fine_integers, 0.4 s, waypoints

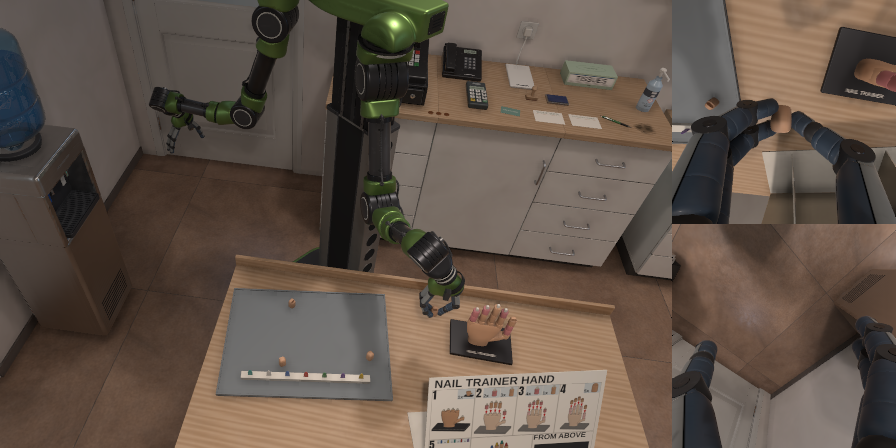R 248 -611 864, 0 0 -100, 100 0 0, 126, tips 0 -75 146, 12 74 147, -12 74 147. L 250 651 1037, 2 -3 -100, -66 75 -3, 9, tips 0 13 145, 12 -14 146, -12 -13 146. Base. Camera 1062 1015 2182, -52 -48 -71, -72 69 6
24814,-61090,86383,-22199,-22200,-1,12610,0,-7484,14559,1152,7362,14675,-1152,7362,14674,24990,65120,103731,-10999,29327,-519,947,0,1338,14510,1152,-1365,14613,-1151,-1272,14617,0,0,0

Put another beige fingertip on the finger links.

24814,-61080,86391,-22204,-22205,2,12610,0,-7483,14560,1151,7360,14675,-1152,7360,14675,14773,73366,106780,-10141,29611,-497,0,0,538,14216,1152,-566,14314,-1152,-575,14417,3,-8,0
